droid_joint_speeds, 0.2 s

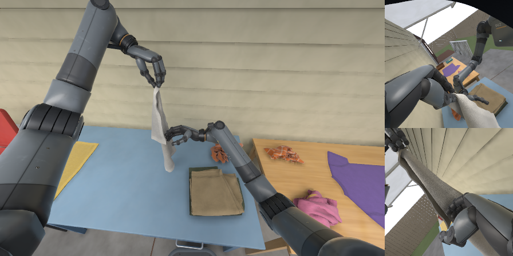R joints 29 13 -20 84 102 -64 17, 534 98 1179, -59 80 -6, 80 59 0, 44, tips 17 17 123, 26 77 124, 6 77 124, -15 77 121. L joints 77 40 -19 61 112 -111 -48, 604 135 1416, -17 -22 -96, 17 95 -25, 0, tips 19 -37 124, 24 -55 126, 6 -51 126, -13 -47 121. Torso joints 862. Base. Head 0 43. Camera 133 0 1622, 73 0 -68, 0 -100 0

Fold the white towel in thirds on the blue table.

[0.00, 0.00, 0.00, 0.00, 0.00, 0.00, 0.00, 0.54, 0.000, 0.000, 0.000, 0.000, 0.000, 0.000, 0.000, 0.000, 0.000, 0.000, 0.000, 0.000, 0.00, 0.00, 0.00, 0.00, 0.00, 0.00, 0.00, 1.00, 0.000, 0.000, 0.000, 0.000, 0.000, 0.000, 0.000, 0.000, 0.000, 0.000, 0.000, 0.000, 0.000, 0.000, 0.000, 0.00, 0.00, 0.00]
